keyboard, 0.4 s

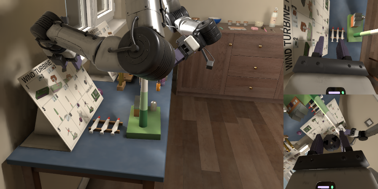R 118 300 921, -77 57 -27, -6 -50 -87, 47. L -228 288 841, 15 77 62, 97 0 -22, 38. Base. Camera 581, 1 43 90, 100 -3 0

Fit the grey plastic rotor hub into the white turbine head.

R> a3 f5 s21 x10
